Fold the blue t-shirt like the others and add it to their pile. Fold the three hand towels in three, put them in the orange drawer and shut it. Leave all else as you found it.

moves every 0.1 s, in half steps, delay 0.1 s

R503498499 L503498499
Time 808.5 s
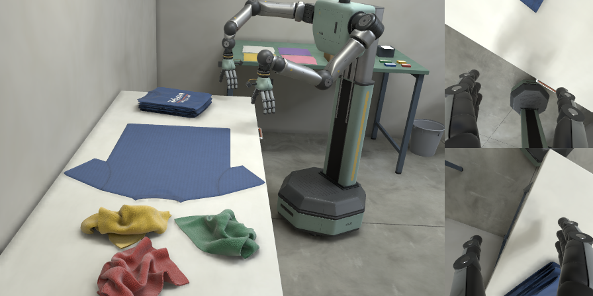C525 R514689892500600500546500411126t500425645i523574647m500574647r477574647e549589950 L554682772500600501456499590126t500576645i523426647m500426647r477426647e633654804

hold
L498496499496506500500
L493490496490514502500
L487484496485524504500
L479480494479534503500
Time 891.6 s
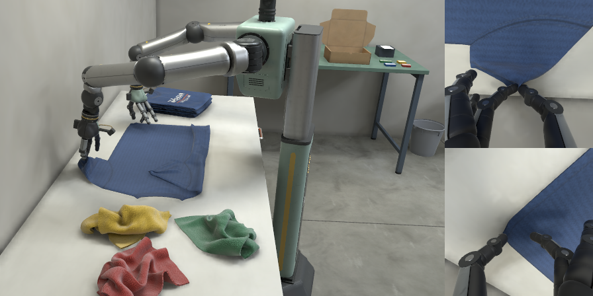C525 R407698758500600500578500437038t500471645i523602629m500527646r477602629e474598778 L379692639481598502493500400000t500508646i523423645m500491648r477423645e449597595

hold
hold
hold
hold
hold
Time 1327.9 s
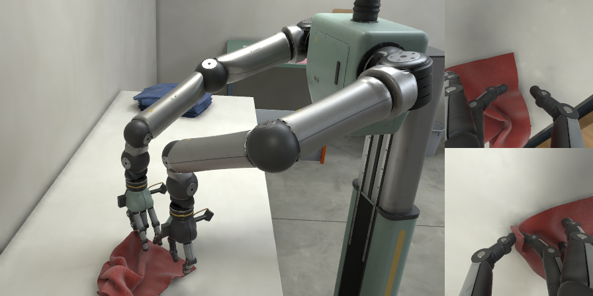C525 R446698528501600500563500422002t500488646i523578645m500507647r477578645e496591572 L480695491500600501554501416037t500528645i523401632m500473647r477397629e527589445

R505498503500496502500 L504498507500498500500
R503498503500490502500 L508500510500494500500
R503496505500486500500 L510500517498492500500
R503496503500484500500 L512500521500492500500
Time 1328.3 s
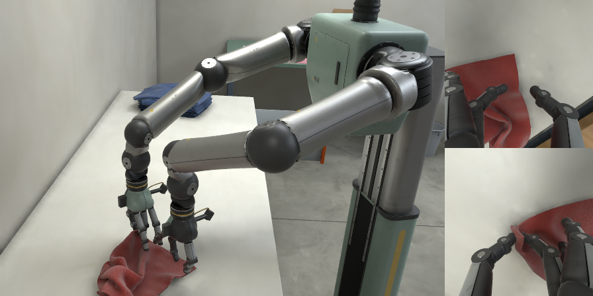C525 R446698528500600500565500424002t500488646i523578645m500507647r477578645e495591573 L481696492500600501555501417037t500528645i523401632m500473647r477397629e527589445

R503498505500482500500 L511502523500490500500
R503498505500482500500 L511506523500488500500
R503498503500484500500 L509508523500488500500
R503496503500488500500 L507508522500488500500
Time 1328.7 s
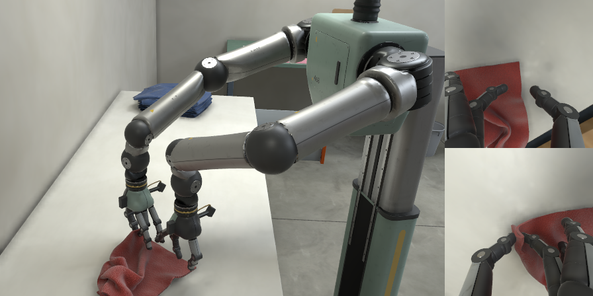C525 R446698528500600500576500435002t500488646i523578645m500507647r477578645e495590572 L483697497500600500562500422037t500528645i523401632m500473647r477397629e527592448

L503510521500488500500
R503498503500498500500 L501510521500488500500
L499512520500490500500
L496516518500490502500
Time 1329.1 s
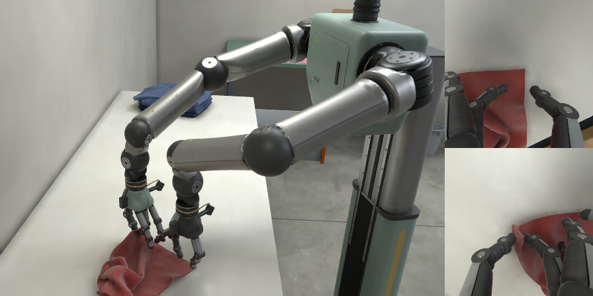C525 R446698528500600500578500438002t500488646i523578645m500507647r477578645e495590572 L484699501501600500568500427037t500528645i523401632m500473647r477397629e526594450

L495520513500492502500
L494522515500494500500
L495518511500496500500
L498514508500496500500
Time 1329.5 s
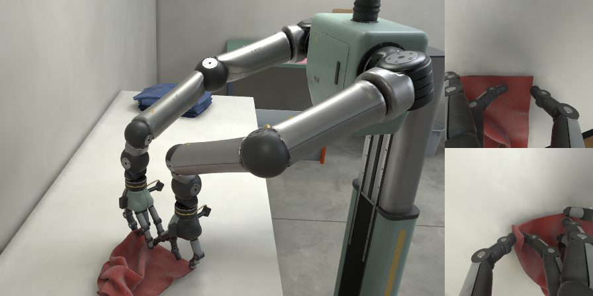C525 R446698528500600500578500438002t500488646i523578645m500507647r477578645e495590572 L482704505500600500573500432037t500528645i523401632m500473647r477397629e525598456

hold
hold
Lt500501500m500497501
Lm500496501
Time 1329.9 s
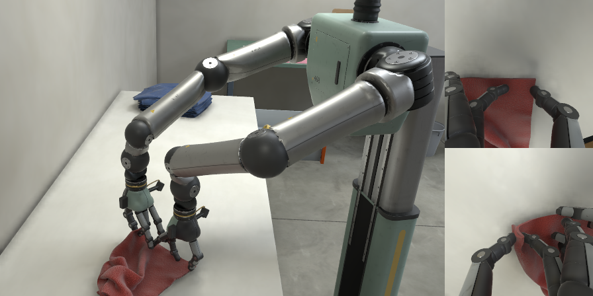C525 R446698528500600500578500438002t500488646i523578645m500507647r477578645e495590572 L481705506500600501574500433035t500528645i523401632m500476646r477397629e525598456

hold
Lm500495501
Lm500495502
Lm500494502
L502498500
R505496505 L502490500t500501501m500494502
L501488504m500494502
R505498505 L497492512e492494515
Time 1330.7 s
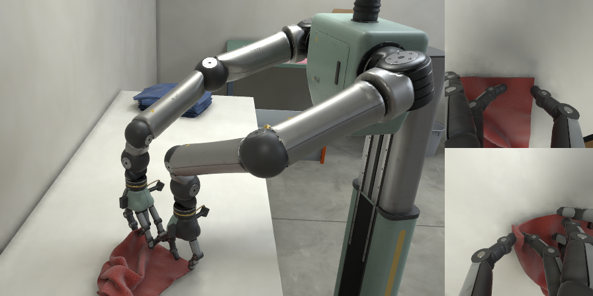C525 R446698529500600500578500438002t500488646i523578645m500507647r477578645e495590572 L482704506500600501574500433041t500529645i523401632m500471647r477397629e525598456

R507498506 L497498514t500499500m500501500e492496519
L501506506m500504499e495500513
L503510503
R505496503 L502510500m500503499
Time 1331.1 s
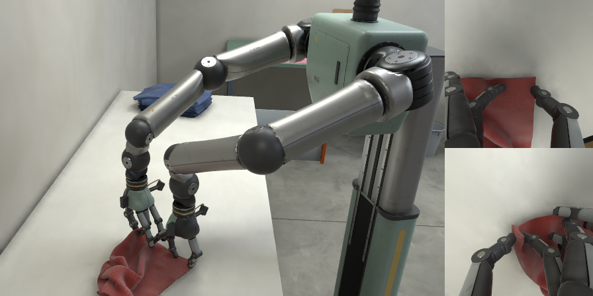C525 R446698529500600500578500438002t500488646i523578645m500507647r477578645e495590573 L481704508500600500574500433041t500529645i523401632m500471647r477397629e524597458

Lm500502499
Lm500502500
Lm500502500r500501501
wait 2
Lt500500499
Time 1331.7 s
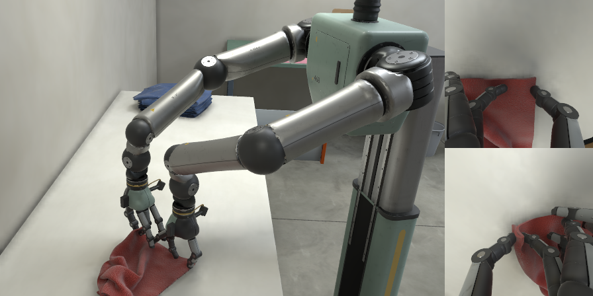C525 R446698529500600500578500438002t500488646i523578645m500507647r477578645e495590574 L481705508500600501574500432038t500529645i523401632m500473646r477398629e524597459

hold
R504498501
R504498501498498500500
R504498501 Li500497497
Lt500496500i500498498m500506499r500502502
Lt500493499i500501501m500511498r500506505
Lt500488497i500503503m500517495
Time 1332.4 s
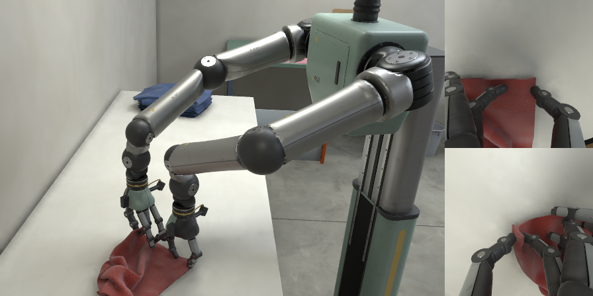C525 R446698529500600500579500438002t500488646i523578645m500507647r477578645e494590574 L481705508500600501574501432037t500529644i523401633m500474646r477398630e524597458

Lt500480493i500504503m500528489r500506505
L502504500t500475490i500505504m500532484r500506505
L501502502t500478491i500505504m500526486r500507505
Lt500481493i500506504m500521489r500507505
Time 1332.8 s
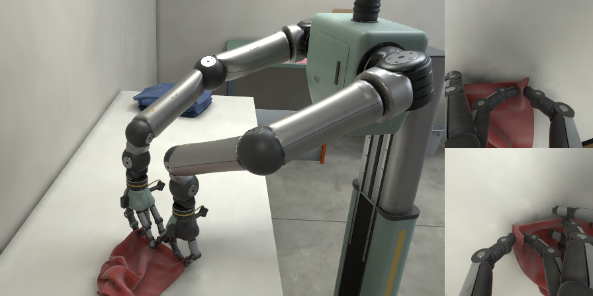C525 R446698529500600500579500438002t500488646i523578645m500507647r477578645e494590574 L481706508500600500574500432002t500515640i523405636m500495639r477404635e524598459

L500498502i500504503m500522489r500507504
Lt500481492m500523488r500507504
L499500504t500481491i500503502m500524487r500507504
Lt500480491i500501501m500525486r500507504
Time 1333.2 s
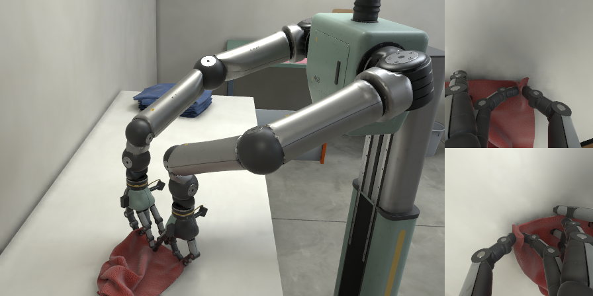C525 R446698529500600500579500438002t500488646i523578645m500507647r477578645e494590574 L480705508500600500574500433001t500513642i523410639m500494641r477413640e524598459

Lt500480490r500506503
L500502502
L499502504t500479490m500526485
Lr500503501
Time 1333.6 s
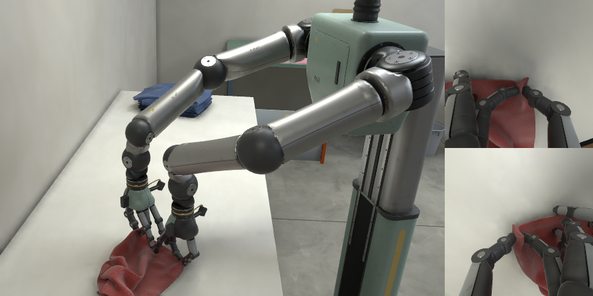C525 R446698529500600500579500438002t500488646i523578645m500507647r477578645e494590574 L480705508500600500574500433001t500513642i523412641m500494641r477419644e523598460

L500502502r500503501
L500502502
L501502502t500478489m500527484
hold
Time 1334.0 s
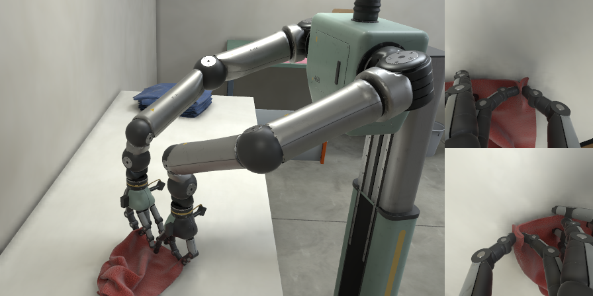C525 R446698529500600500579500438002t500488646i523578645m500507647r477578645e494590574 L479705509500600500574500433001t500513643i523412641m500494642r477421644e523598460

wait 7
R503494503 L502496500
R503492505500502500500 L504488501
R503488505 L504478501500502500500
R504484507500504500500 L506468499t500483492m500521489r500502501
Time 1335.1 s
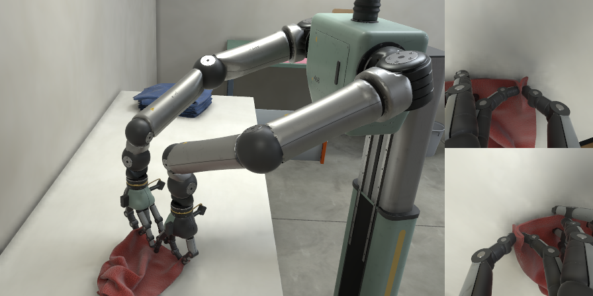C525 R446697529500600500578500438002t500488646i523578645m500507647r477578645e494589575 L480704509500600500574500433001t500513643i523412641m500494642r477422645e523597460

R506482508500504500500 L507462497500502500500t500485493m500519491r500501501
R508480510502504500500 L507458497t500484493
R508474510500504500500 L509452498500502500500t500483492m500520489
R510468510500506500500e489474520 L511448496500504500500m500521489
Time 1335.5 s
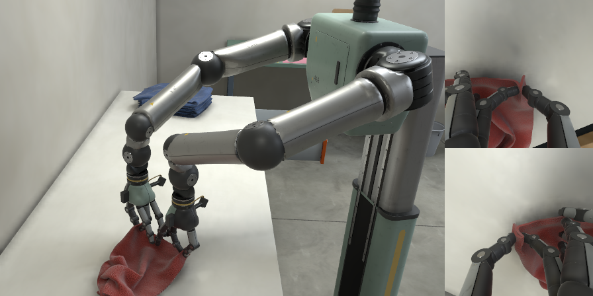C525 R447693531500600500576500435002t500488646i523578645m500507647r477578645e492586580 L481695508500600500573500431002t500513643i523412641m500494642r477423646e523592455

R513462513500510500500 L513444497500506500500t500488495i500500499m500514494r500501500e495462485
R518454512500512500500 L517442498500510500500t500490496m500511496e491444486
R523448516500512500500 L519440496500510500500i500499499m500510496e491434486
R528444519500514500500 L522440495498510500500m500511495r500499499e495438487
